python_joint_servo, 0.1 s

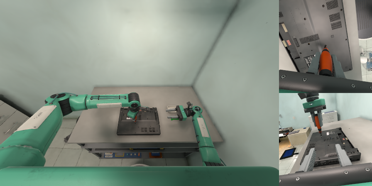R joints 10 18 6 79 -81 99 -90, 525 -228 118, -1 99 -12, 100 1 0, 50. L joints 67 24 -93 104 67 -83 147, 489 33 124, 0 0 -100, -91 42 0, 26. Torso joints 767. Base. Head 0 46. Camera 135 -1 759, 69 0 -72, 0 -100 0
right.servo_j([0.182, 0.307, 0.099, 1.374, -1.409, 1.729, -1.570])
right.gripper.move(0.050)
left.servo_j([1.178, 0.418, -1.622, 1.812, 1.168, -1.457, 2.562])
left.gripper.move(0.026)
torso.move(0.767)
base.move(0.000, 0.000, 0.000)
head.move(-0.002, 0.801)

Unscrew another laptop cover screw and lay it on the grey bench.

left.servo_j([1.140, 0.419, -1.583, 1.809, 1.142, -1.484, 2.869])
left.gripper.move(0.000)
